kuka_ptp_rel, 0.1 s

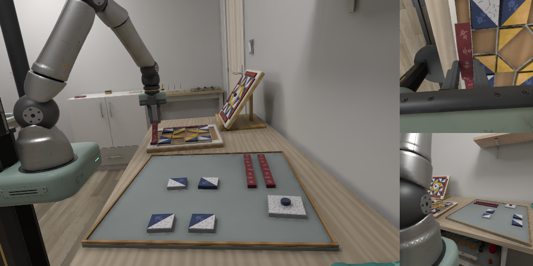R joints -18 27 38 115 -23 46 -21, 337 339 95, -1 0 -100, 100 -1 -1, 23. Torso joints 471. Base. Camera 502 -781 337, 2 96 -27, 100 -4 -7

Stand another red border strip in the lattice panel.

PTP_REL {A1 -1.44, A2 1.47, A3 -0.70, A4 -0.96, A5 -0.90, A6 -0.33, A7 1.19}
GRIP(19.9)
